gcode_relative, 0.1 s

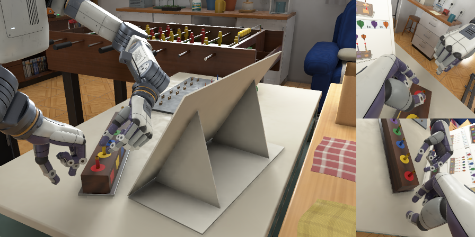R 470 -384 93, 0 1 -100, 45 89 1, 10, tips 15 29 124, 15 64 125, 6 43 74, -10 40 66, -22 39 60. L 507 -267 101, -56 -61 -56, -74 67 1, 10, tips 15 -29 125, 15 -65 126, 7 -44 74, -10 -40 66, -21 -39 60. Base. Camera 833 -863 448, -25 88 -40, 96 27 0

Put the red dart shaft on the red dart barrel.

T1 G91 G1 X0.0 Y0.0 Z0.0 A0.0 B0.0 C0.0 S9.4
T2 G91 G1 X-0.2 Y-0.2 Z9.3 A0.0 B0.0 C0.0 S10.4
